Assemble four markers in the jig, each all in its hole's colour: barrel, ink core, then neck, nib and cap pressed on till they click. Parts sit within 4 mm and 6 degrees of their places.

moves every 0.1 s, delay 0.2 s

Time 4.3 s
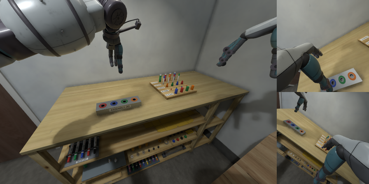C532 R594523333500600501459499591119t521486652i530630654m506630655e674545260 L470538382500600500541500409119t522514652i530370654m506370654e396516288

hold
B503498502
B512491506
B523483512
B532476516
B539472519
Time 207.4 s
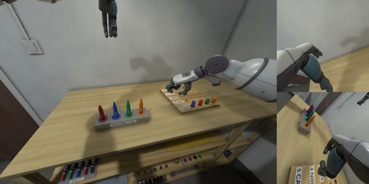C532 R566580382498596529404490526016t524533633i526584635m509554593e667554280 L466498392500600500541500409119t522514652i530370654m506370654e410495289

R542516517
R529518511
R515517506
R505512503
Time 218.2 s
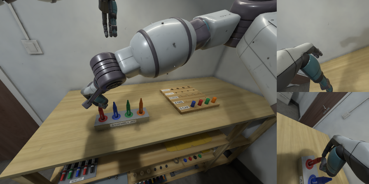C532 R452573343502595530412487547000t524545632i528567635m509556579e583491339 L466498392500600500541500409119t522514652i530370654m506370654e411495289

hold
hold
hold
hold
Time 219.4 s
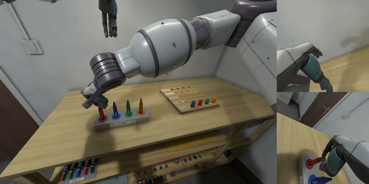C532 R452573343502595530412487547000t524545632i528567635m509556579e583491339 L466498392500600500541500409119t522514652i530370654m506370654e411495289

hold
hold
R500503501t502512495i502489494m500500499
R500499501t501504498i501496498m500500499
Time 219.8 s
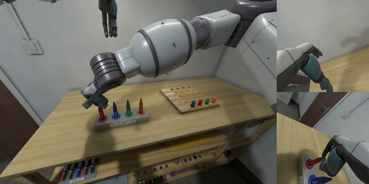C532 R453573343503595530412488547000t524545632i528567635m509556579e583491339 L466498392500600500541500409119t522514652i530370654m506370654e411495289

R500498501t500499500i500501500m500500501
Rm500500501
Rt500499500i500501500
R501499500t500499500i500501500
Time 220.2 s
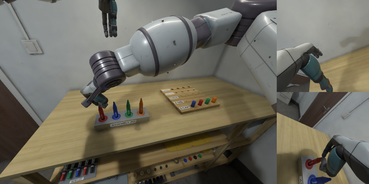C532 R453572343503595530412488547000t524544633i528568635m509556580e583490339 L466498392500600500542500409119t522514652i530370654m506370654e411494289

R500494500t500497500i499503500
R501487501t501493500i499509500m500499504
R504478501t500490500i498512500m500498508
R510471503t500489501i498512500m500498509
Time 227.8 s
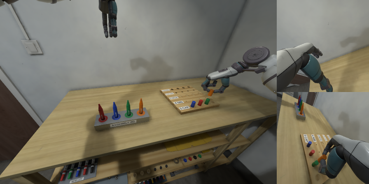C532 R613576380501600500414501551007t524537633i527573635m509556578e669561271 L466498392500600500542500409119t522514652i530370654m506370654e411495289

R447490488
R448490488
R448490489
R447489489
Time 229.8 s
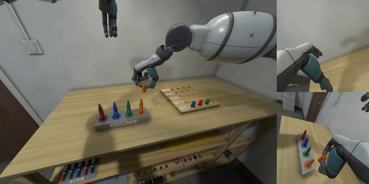C532 R506557357501600500413501550007t524537633i527573635m509556578e639510315 L466498392500600500542500409119t522514652i530370654m506370654e411495289

hold
hold
hold
hold
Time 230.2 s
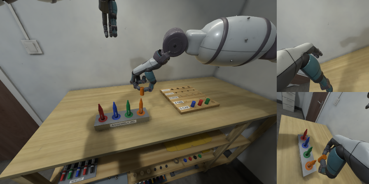C532 R505560357500600500413500550007t524537633i527573635m509556578e639510315 L466498392500600500541500409119t522514652i530370654m506370654e411495289

hold
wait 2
R499502498
R498503495
R498504494
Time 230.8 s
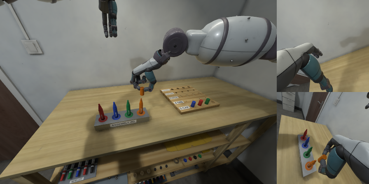C532 R505560357500600500413500550007t524537633i527573635m509556578e639510315 L466498392500600500541500409119t522514652i530370654m506370654e411495289

R499505494
R499505495
R499504497
R500505499
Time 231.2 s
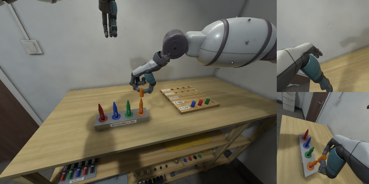C532 R505562354500600500413500550007t524537633i527573635m509556578e639510315 L466498392500600500541500409119t522514652i530370654m506370654e411495289

R500507500
R500509500
R500511500
R500514500
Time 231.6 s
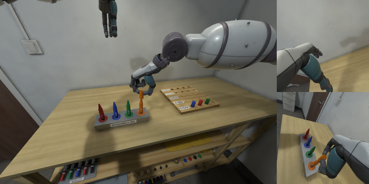C532 R504565354500600500413500550007t524537633i527573635m509556578e639511315 L466498392500600500541500409119t522514652i530370654m506370654e411495289

R500514499
R500512500
R500510500
hold
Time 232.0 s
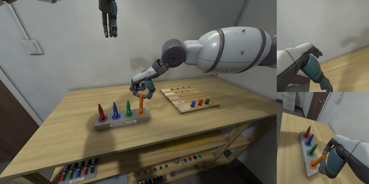C532 R504570354500600500413500550007t524537633i527573635m509556578e639513315 L466498392500600500541500409119t522514652i530370654m506370654e411495289

hold
hold
R500501500t500502499i500498499
R500502500t500501500i500499500
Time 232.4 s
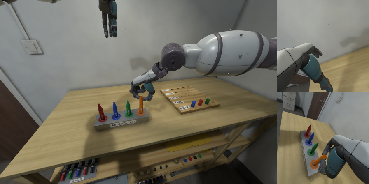C532 R504572354500600500413500550007t524537633i527573635m509556578e639513316 L466498392500600500541500409119t522514652i530370654m506370654e411495289

R500502500t500499500i500501500
hold
Rt500499500i500501500
R500500500t500498500i500501500
R500494500t500494500i499506499m500500501
R500489500t500494500i499509500m500499507
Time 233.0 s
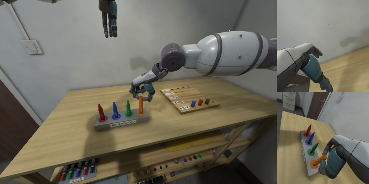C532 R504572354500600500413500550010t524535633i527575635m509556578e639513316 L466498392500600500541500409119t522514652i530370654m506370654e411495289

R500492500t500498500i499507500m500498509
R500497500t500502500m500498509
Rt500503500m500500507
Rm500501505
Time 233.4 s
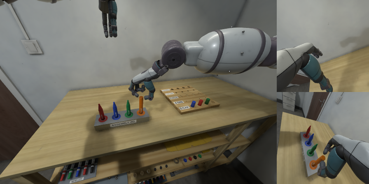C532 R505569354500600500413500550017t524531633i526584635m509553587e639512315 L466498392500600500541500409119t522514652i530370654m506370654e411495289

Rt500502500i500498500
R500496500t500504500i500495500
R500492500t500504500e500500500
R500491500t500503500i501495500e500500500
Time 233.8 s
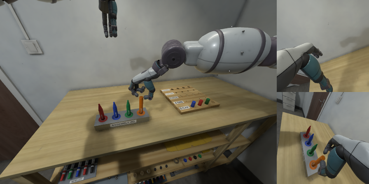C532 R505569354500600500413500550013t524534633i526581635m509554592e639512315 L466498392500600500541500409119t522514652i530370654m506370654e411495289

R500494500t500502500i501495500
Rt500502500i501495500
R500498500t500502500i500495500
R500499500t500503500i500495500
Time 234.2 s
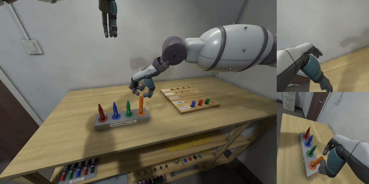C532 R504566354500600500413500550006t524538633i527575635m509554592e639512315 L466498392500600500541500409119t522514652i530370654m506370654e411495289

Rt500504500i500495500
R500502500t500504500i501495500
R500504500t500504500i501495500
R500506500t500504500
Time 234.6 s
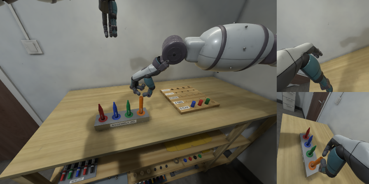C532 R504566354500600500413500550000t524541634i527570635m509554592e639512315 L466498392500600500541500409119t522514652i530370654m506370654e411495289

R500507500t500505500i500498500
R500508500t500505500
R500509500t500505500
R500511500t500504500
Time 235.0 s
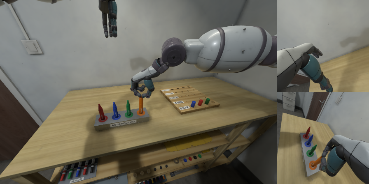C532 R504568354500600500413500550000t524547633i528565635m509554592e639512315 L466498392500600500541500409119t522514652i530370654m506370654e411495289

R501513500t500499500
R501514501t501502499i501497500m500500499
R501515501t501504498i501495499m500499496
Rt501506498i500495499
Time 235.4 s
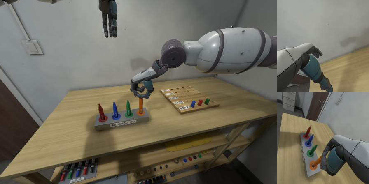C532 R504569354499600501413499550000t524548632i528565634m509554592e639513316 L466498392500600500541500409119t522514652i530370654m506370654e411495290

Ri500496499m500500496
Rm500500496
Rm500500496
R501511501t501505499
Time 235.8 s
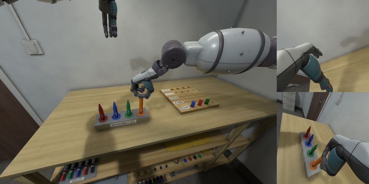C532 R504569354499600500413499550000t524549631i528564632m509554587e639513316 L466498392500600500541500409119t522514652i530370654m506370654e410495290

R501500501t501498501i499503502m500500501
R503488502t501487504i498517503m500500505
R511479504t501482501i497525502m499500506
R521477505t500482502i497521501m499501506e515510488
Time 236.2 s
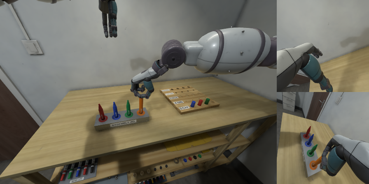C532 R504568354500600500413500550000t524547632i528566634m509554586e639512315 L466498392500600500541500409119t522514652i530370654m506370654e411495289

R534488507t499488501
R545500511t499494500
R550507514t500498499
R551510514
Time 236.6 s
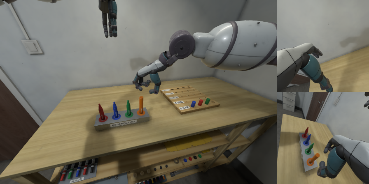C532 R518562357500600500413499550025t524527634i525590635m508555592e649520307 L466498392500600500541500409119t522514652i530370654m506370654e411495289

R551510513
R551509512
R551510512
R550510513
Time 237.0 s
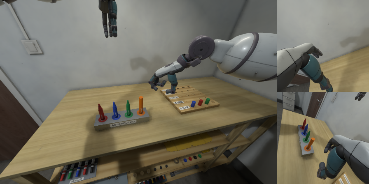C532 R538565362499600500413499550026t524526633i525590635m508555593e660535294 L466498392500600500541500409119t522514652i530370654m506370654e411494289

R551510514
R551510513
R550509513500501499500e510522477
R550509513
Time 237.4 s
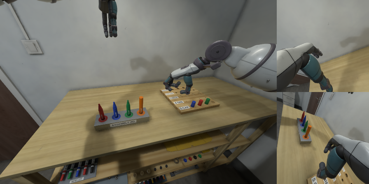C532 R560570368499600500413499550026t524526633i525590635m508555593e665549284 L466498392500600500541500409119t522514652i530370654m506370654e411495289

R551510513
R551509513
R551509514
R551509514
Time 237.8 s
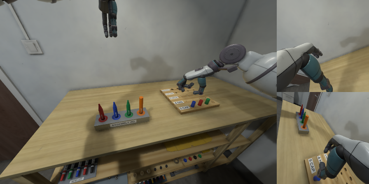C532 R582574373499600500414499550026t524526633i525590635m508555593e668558275 L466498392500600500541500409119t522514652i530370654m506370654e411495289

R550510513
R549510513e502504492
R547511513
R542513511
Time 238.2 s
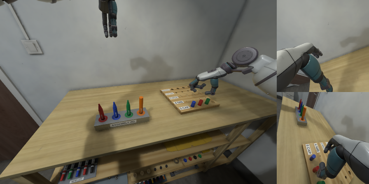C532 R604578378499600500414499550026t524526633i525590635m508555593e669563271 L466498392500600500541500409119t522514652i530370654m506370654e411495289

R528515507
R514516504
R504512502
R500507501
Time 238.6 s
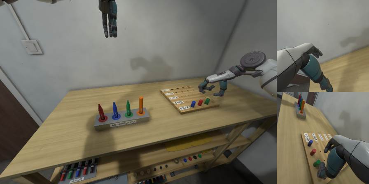C532 R620585382499600500414500550026t524526633i525590635m508555593e669565269 L466498392500600500541500409119t522514652i530370654m506370654e410495289

hold
hold
hold
hold
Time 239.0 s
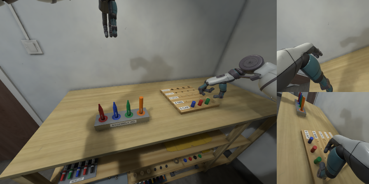C532 R620587383500600500414500551026t524526633i525590635m508555593e669565269 L466498392500600500541500409119t522514652i530370654m506370654e411495289

hold
R500502499t500504500i501496500
R499505497t500505500i501495500
R499509497i501495500
R499511497t500503500i500495500
R499512497i500495500
